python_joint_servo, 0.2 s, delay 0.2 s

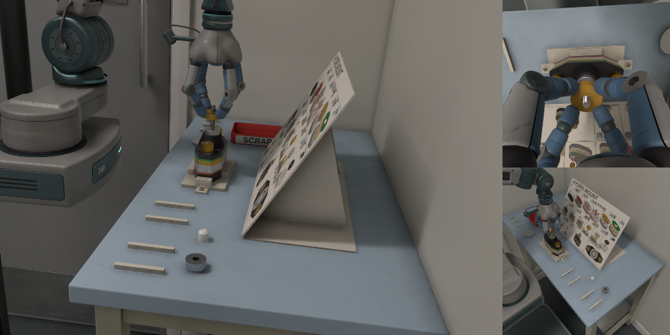R joints -85 92 -3 122 0 61 -46, 364 130 150, 0 0 -100, 77 63 0, 33, tips 0 -26 158, 26 0 158, 0 26 158, -26 0 157. Torso joints 593. Base. Camera 476 -888 430, -2 93 -37, 100 5 7
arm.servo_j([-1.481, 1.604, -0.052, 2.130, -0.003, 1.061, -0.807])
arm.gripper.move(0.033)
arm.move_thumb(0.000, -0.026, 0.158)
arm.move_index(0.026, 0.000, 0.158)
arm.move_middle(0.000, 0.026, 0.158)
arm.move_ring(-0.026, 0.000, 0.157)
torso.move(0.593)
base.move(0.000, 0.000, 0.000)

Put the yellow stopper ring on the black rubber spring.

arm.servo_j([-1.480, 1.605, -0.017, 2.178, -0.003, 0.977, -0.809])
arm.gripper.move(0.018)
arm.move_thumb(0.000, -0.019, 0.155)
arm.move_index(0.013, 0.000, 0.153)
arm.move_middle(-0.003, 0.013, 0.153)
arm.move_ring(-0.017, 0.000, 0.154)
